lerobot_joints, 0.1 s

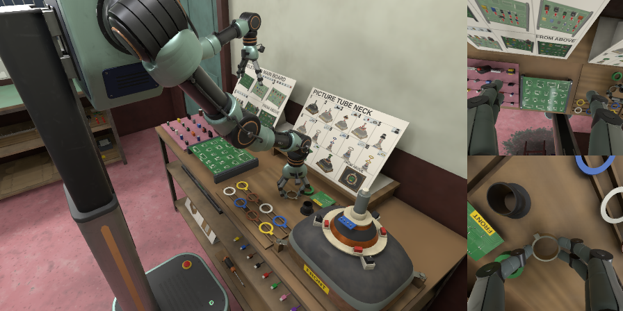R joints 30 -5 34 -5 -64 -141, 528 -186 35, 0 0 -100, -82 57 0, 38, tips 0 -28 145, 12 27 146, -12 27 146. L joints 53 0 55 0 -108 90, 657 238 360, 0 0 -100, 0 -100 0, 126, tips 0 75 145, 12 -74 147, -12 -74 147. Torso joints 849. Base. Camera -95 -718 760, 46 69 -56, 81 -58 -4
{"right_j1.pos": 29.9, "right_j2.pos": -5.0, "right_j3.pos": 34.0, "right_j4.pos": -4.7, "right_j5.pos": -63.9, "right_j6.pos": -140.6, "right_grip.pos": 30, "right_thumb_x.pos": 0.0, "right_thumb_y.pos": -27.8, "right_thumb_z.pos": 145.3, "right_index_x.pos": 11.5, "right_index_y.pos": 27.3, "right_index_z.pos": 146.2, "right_middle_x.pos": -11.5, "right_middle_y.pos": 26.6, "right_middle_z.pos": 146.2, "left_j1.pos": 52.8, "left_j2.pos": 0.0, "left_j3.pos": 55.1, "left_j4.pos": -0.1, "left_j5.pos": -107.9, "left_j6.pos": 90.0, "left_grip.pos": 100, "left_thumb_x.pos": 0.0, "left_thumb_y.pos": 75.1, "left_thumb_z.pos": 145.4, "left_index_x.pos": 11.5, "left_index_y.pos": -74.1, "left_index_z.pos": 146.5, "left_middle_x.pos": -11.5, "left_middle_y.pos": -74.1, "left_middle_z.pos": 146.5, "t1.pos": 848.7, "forward.pos": 0.0, "left.pos": 0.0, "turn_left.pos": 0.0}

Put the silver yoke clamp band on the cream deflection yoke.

{"right_j1.pos": 25.7, "right_j2.pos": -4.9, "right_j3.pos": 45.3, "right_j4.pos": -4.7, "right_j5.pos": -71.0, "right_j6.pos": -141.5, "right_grip.pos": 18, "right_thumb_x.pos": 0.0, "right_thumb_y.pos": -18.8, "right_thumb_z.pos": 143.3, "right_index_x.pos": 11.5, "right_index_y.pos": 21.1, "right_index_z.pos": 144.9, "right_middle_x.pos": -11.5, "right_middle_y.pos": 19.9, "right_middle_z.pos": 144.6, "left_j1.pos": 52.8, "left_j2.pos": 0.0, "left_j3.pos": 55.2, "left_j4.pos": -0.1, "left_j5.pos": -107.9, "left_j6.pos": 90.0, "left_grip.pos": 100, "left_thumb_x.pos": 0.0, "left_thumb_y.pos": 75.2, "left_thumb_z.pos": 145.4, "left_index_x.pos": 11.5, "left_index_y.pos": -74.1, "left_index_z.pos": 146.5, "left_middle_x.pos": -11.5, "left_middle_y.pos": -74.1, "left_middle_z.pos": 146.5, "t1.pos": 848.7, "forward.pos": 0.1, "left.pos": 0.1, "turn_left.pos": 0.0}
